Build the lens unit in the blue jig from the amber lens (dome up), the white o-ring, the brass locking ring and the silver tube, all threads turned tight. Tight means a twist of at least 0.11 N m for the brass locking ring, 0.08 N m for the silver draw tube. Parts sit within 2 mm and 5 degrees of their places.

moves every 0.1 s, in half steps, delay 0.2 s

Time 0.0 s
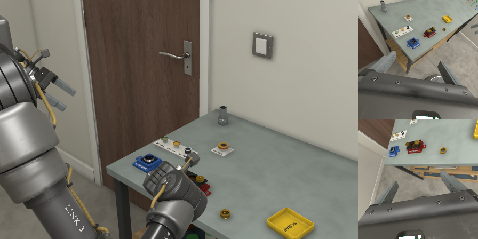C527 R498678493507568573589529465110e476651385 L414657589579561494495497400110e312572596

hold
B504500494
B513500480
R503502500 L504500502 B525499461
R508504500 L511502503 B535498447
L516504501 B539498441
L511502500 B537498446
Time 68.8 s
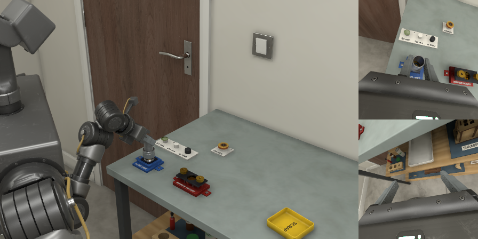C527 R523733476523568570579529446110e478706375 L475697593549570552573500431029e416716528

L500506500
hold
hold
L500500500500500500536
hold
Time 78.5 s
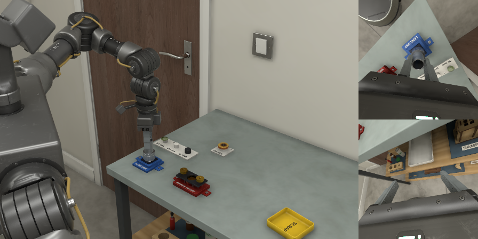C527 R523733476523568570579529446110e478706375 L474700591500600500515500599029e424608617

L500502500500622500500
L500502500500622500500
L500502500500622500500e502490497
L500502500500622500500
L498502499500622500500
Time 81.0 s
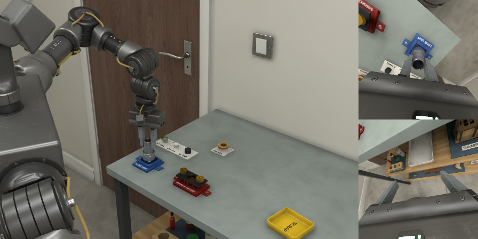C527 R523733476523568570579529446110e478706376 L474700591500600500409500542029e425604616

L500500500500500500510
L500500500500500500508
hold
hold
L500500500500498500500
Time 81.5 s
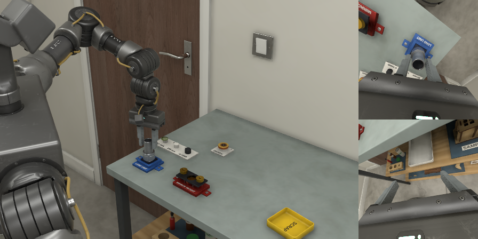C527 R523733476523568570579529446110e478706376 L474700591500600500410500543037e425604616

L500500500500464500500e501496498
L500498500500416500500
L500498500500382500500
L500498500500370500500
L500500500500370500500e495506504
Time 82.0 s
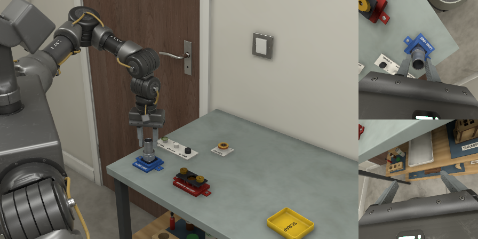C527 R523733476523568570579529446110e478706375 L474700591500600499400500497037e425605616

L500500500500372500500
L500500500500372500500
L500500500500372500500e499506502
L500500500500370500500
L500500500500370500500
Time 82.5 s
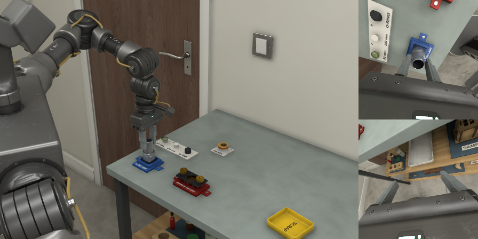C527 R523733476523568570579529446110e478706375 L474700591500600499459500409037e424607617

L500500500502370501500
L500500500502370501500e503504500
L500500500500370500500
L500500500500370500500
L498500499500370500500e503506500
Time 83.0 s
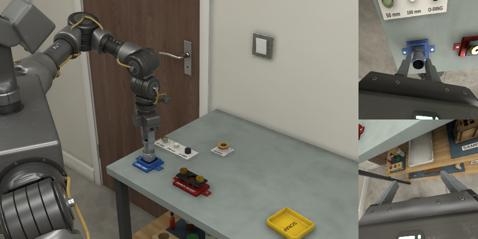C527 R523733476523568570579529446110e478706376 L474700591500600500565500424037e424609617

L498500499500372500500
L501498498500372500500e499502502
L500500500500368500500e501490498
L500500500500370500500
L500500500500370500500e501494498
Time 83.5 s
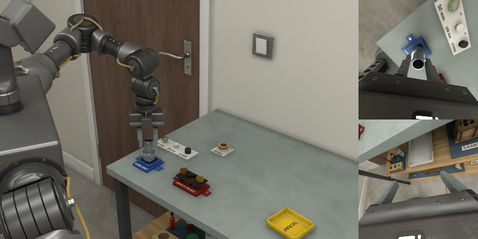C527 R523733476523568570579529446110e478706376 L474700591500600500597500525037e424609617

L498500499500370500500
L500500500500370500500
L500500500500370500500
L500500500500372500500e499504502
L498500499499370502500e501488498
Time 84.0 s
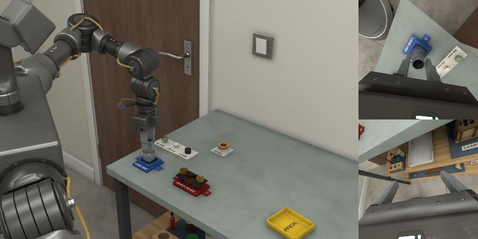C527 R523733476523568570579529446110e478706376 L474700591500600500519500598037e424610617

L500498500500372500500e502486497
L500500500500406500500
L500500500500454500500
hold
hold
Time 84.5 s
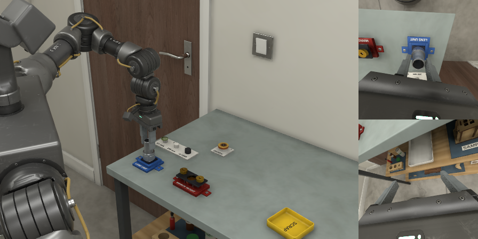C527 R523733476523568570579529446110e478706376 L474700591500600500437500578037e424609617

L500500500500500500486
hold
hold
hold
L500500500500502500500
L500500500500536500500
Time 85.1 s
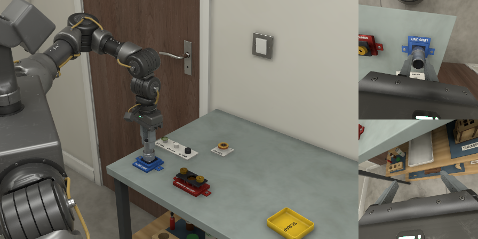C527 R523733476523568570579529446110e478706376 L474700591500600500437500578029e424609617

L500500500500584500493e500494500
L500500500500618500500
L500500500500628500500e505490496
L500500500500628500504
L500500500500630500500e501490498
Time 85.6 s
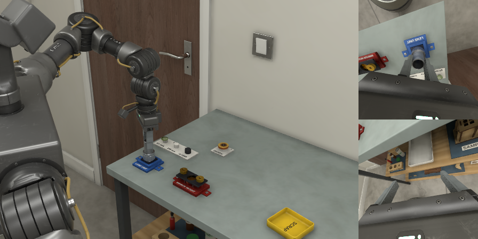C527 R523733476523568570579529446110e478706376 L474700591500600500491500600029e424608617

L500500500500630500500
L500500500500628500500e502488497
L500500500500630500500
L500500500500630500500
L500500500500632500500e502490497
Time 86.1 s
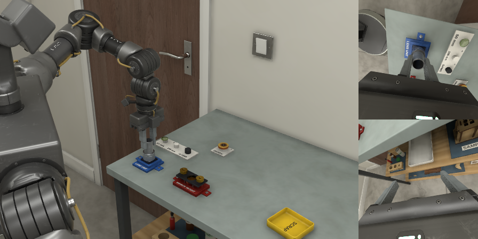C527 R523733476523568570579529446110e478706376 L474700591500600500585500552029e425606616

L500500500500630500500
L500500500500630500500
L500500500500630500500
L500500500500630500500e499506502
L500500500500632500500
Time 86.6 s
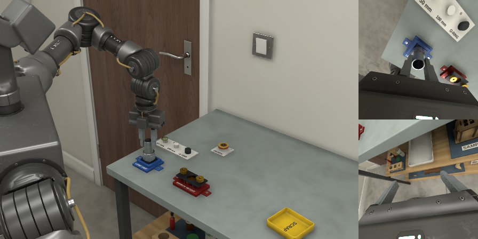C527 R523733476523568570579529446110e478706376 L474700591500600500584500446029e425604616

L500500500500632500500
L500500500500630500500
L500500500500628500500
L500500500500628500500
L500500500500630500500
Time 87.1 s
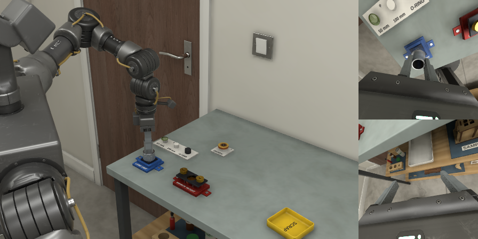C527 R523733476523568570579529446110e478706376 L474700591500600500488500401029e425605616

L500500500500632500500
L500500500500632500500
L500500500500630500500
L500500500500630500500
L500500500500628500500
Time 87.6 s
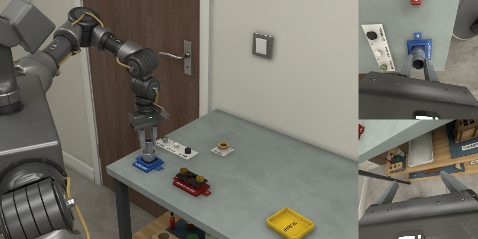C527 R523733476523568570579529446110e478706376 L474700591500600500405500468029e425604616

L500500500500594500500e506490495
L500500500500544500500
L500500500500512500500
hold
hold
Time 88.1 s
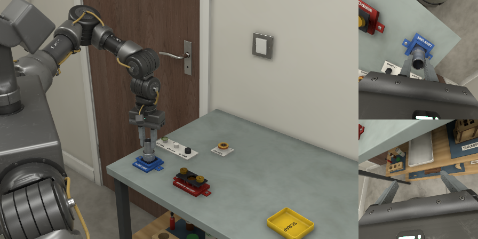C527 R523733476523568570579529446110e478706376 L474700591500600500409500542029e425603615

L500500500500500500510
L500500500500500500508
hold
hold
L498500499500484500500
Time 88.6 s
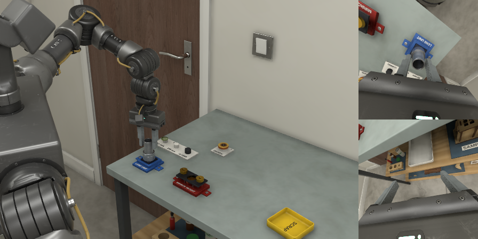C527 R523733476523568570579529446110e478706376 L474700591500600499409500542037e425603615

L498500499500440500500
L500498500500398500500
L500498500500376500500
L500500500500370500500e499506502
L500500500500370500500
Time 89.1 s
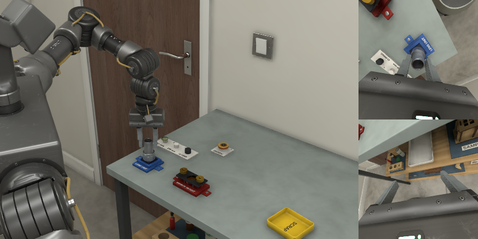C527 R523733476523568570579529446110e478706376 L474700591500600499401500485037e425605616

L500500500500370500500
L500500500500370500500
L500500500500368500500e500504500
L500500500500370500500
L501498498500372500500
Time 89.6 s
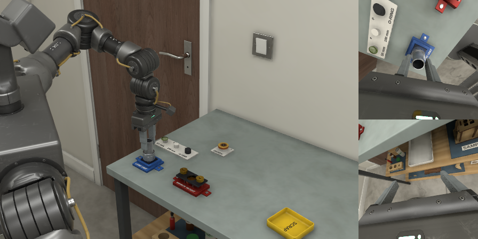C527 R523733476523568570579529446110e478706376 L474700591500600500472500404037e424607617

L500498500502372501500
L500500500502370501500e502502501
L500500500500370500500
L500500500500368500500
L500500500500370500500
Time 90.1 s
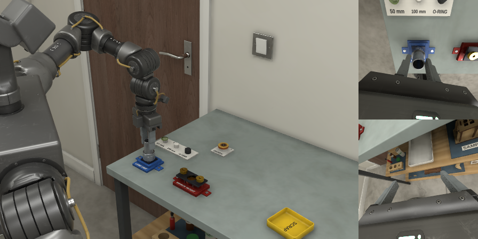C527 R523733476523568570579529446110e478706376 L474700591500600500574500432037e424608617

L500500500500370500500e499504502
L500500500500370500500
L500500500500370500500
L498500499500372500500e501490498
L498500499500372500500
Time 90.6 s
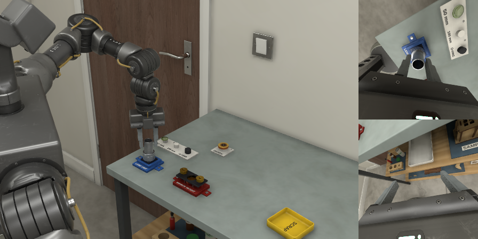C527 R523733476523568570579529446110e478706376 L474700591500600500593500537037e424610617

L500498500500370500500e501492498
L500500500500370500500
L500500500500370500500
L500500500500370500500e500504500
L500500500500370500500
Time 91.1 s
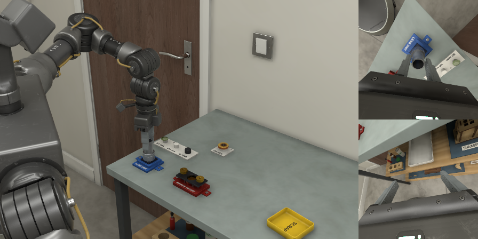C527 R523733476523568570579529446110e478706376 L474700591500600500507500600037e424610617

L500500500500386500500
L500500497500428500500
L500500500
hold
hold
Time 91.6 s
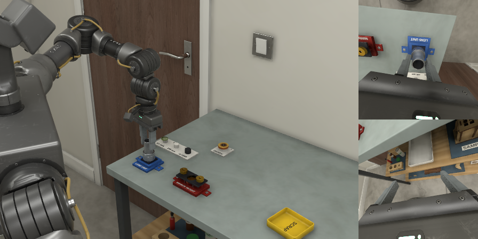C527 R523733476523568570579529446110e478706376 L474700591500600500436500577037e424611617

L498500499500500500486
hold
L500500500
hold
L500500500500502500500
L500500500500536500493
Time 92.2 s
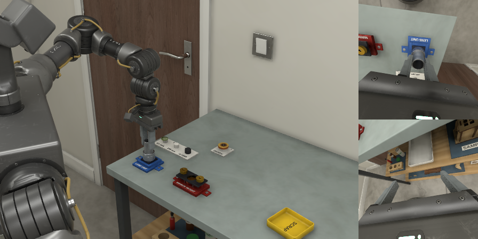C527 R523733476523568570579529446110e478706376 L474700591500600500436500577029e424611617

L500500500500584500500e500494500
L500500500500618500504
L500500500500628500500e501488498
L500500500500632500500
L500500500500630500500
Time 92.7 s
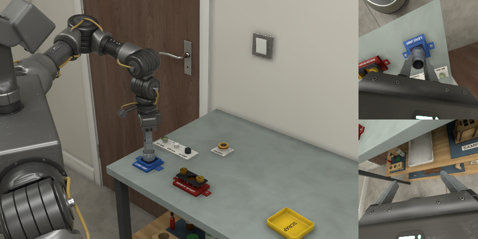C527 R523733476523568570579529446110e478706376 L474700591500600500501500600029e424610617

L500500500500630500500e502488497
L500500500500630500500
L500500500500630500500
L500500500500628500500
L500500500500630500500e502488497
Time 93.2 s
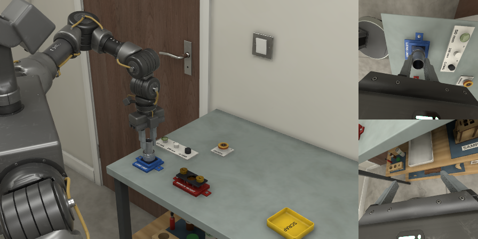C527 R523733476523568570579529446110e478706376 L474700591500600500591500543029e424608617

L500500500500632500500
L500500500502632501500
L500500500500630500500
L500500500500630500500e501492498
L498500499500628500500
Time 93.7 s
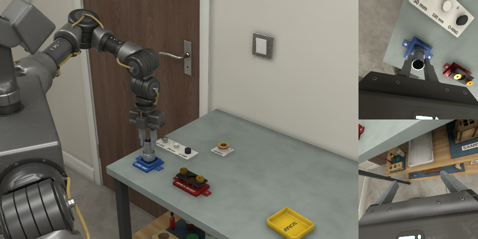C527 R523733476523568570579529446110e478706376 L474700591500600500577500437029e425606616

L498500499500630500500
L500500500500630500500e502490497
L500500500500630500500e500502500
L500500500500630500500
L500500500500628500500
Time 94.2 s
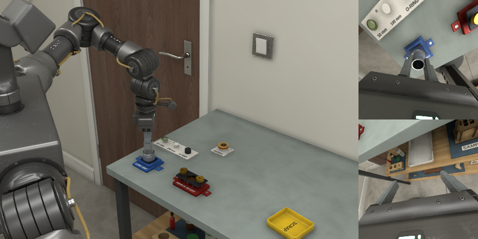C527 R523733476523568570579529446110e478706376 L474701591500600500476500403029e425604616

L500500500500630500500
L500500500500630500500
L500500500500630500500e501490498
L500500500500630500500
L500500500500630500500
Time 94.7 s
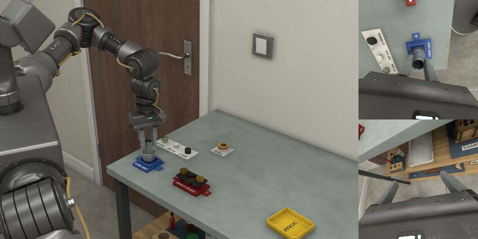C527 R523733476523568570579529446110e478706376 L474701591500600500402500478029e425604616

L500500500500594500500
L500500500500546500500
hold
hold
L500500500500500500510
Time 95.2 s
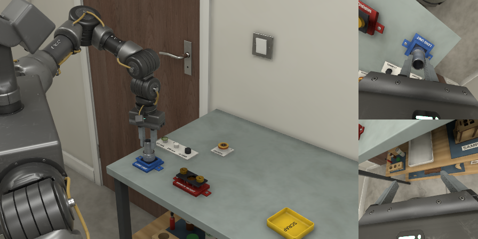C527 R523733476523568570579529446110e478706376 L474701591500600500409500542029e426603615

L500500500500500500508
hold
hold
L500500500500498500500
L500500500500464500500
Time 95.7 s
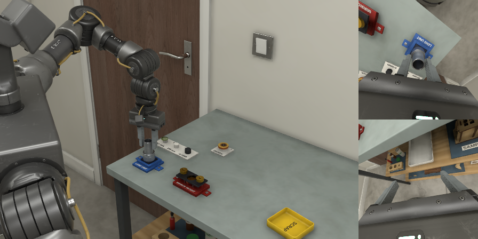C527 R523733476523568570579529446110e478706376 L474701591500600500409500542037e426603615

L500498500500416500500
L500498500500382500500
L500500500500372500500
L500500500500370500500e495508504
L500500500500370500500
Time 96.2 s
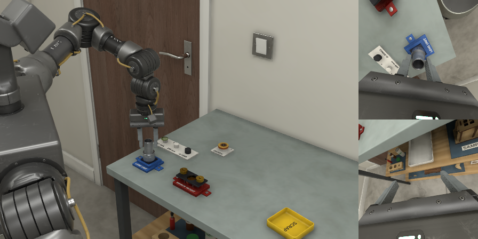C527 R523733476523568570579529446110e478706376 L474701591500600500404500474037e425606616

L500500500500370500500
L500500500500370500500e499508502
L500500500500370500500
L500500500500370500500
L500500500500370500500e500502500
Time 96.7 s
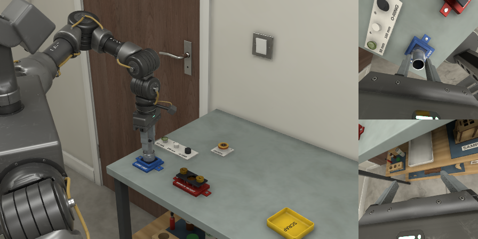C527 R523733476523568570579529446110e478706376 L474701591500600500482500402037e424608617

L497500500502370501500
L498498499502370501500
L498500499500370500500
L500500500500370500500
L500500500500370500500e499504502
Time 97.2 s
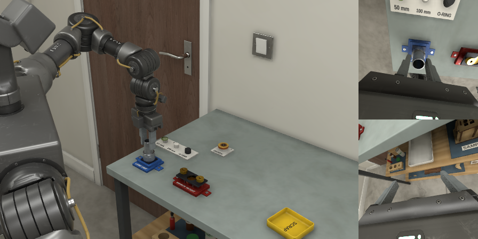C527 R523733476523568570579529446110e478706376 L474700591500600500580500441037e424610617

L500500500500368500500
L500500500500370500500e506486495
L500500500500370500500
L501498498500372500500
L500500500500368500500e500502500
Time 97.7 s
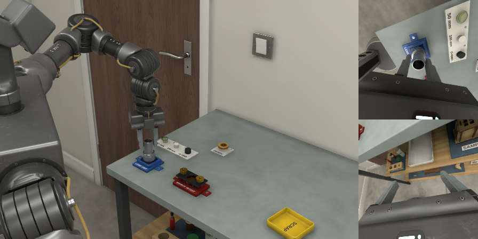C527 R523733476523568570579529446110e478706376 L474701591500600500589500546037e424609617

L499500502500370500500
L500500500500372500500
L498500499500372500500e500504500
L501500498500370500500e505488496
L500500500500370500500
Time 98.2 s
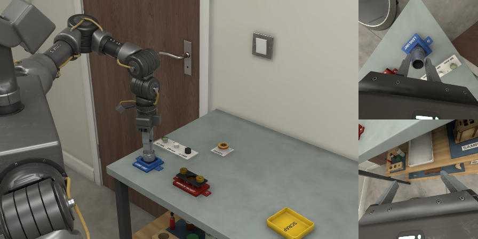C527 R523733476523568570579529446110e478706376 L474701591500600500497500600037e424610617

L500498500500404500500
L500500500500454500500
L500500500
hold
hold
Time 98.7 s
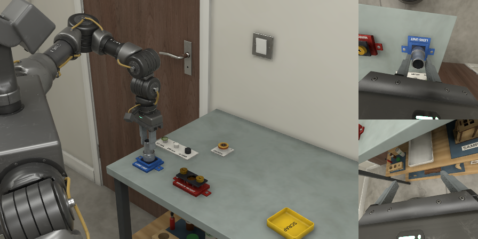C527 R523733476523568570579529446110e478706376 L474701591500600500436500577037e424610617

L500498500500500500486
hold
L500500500
hold
L500500500500516500500
L500500500500560500493e501492498
L500500500498604499500
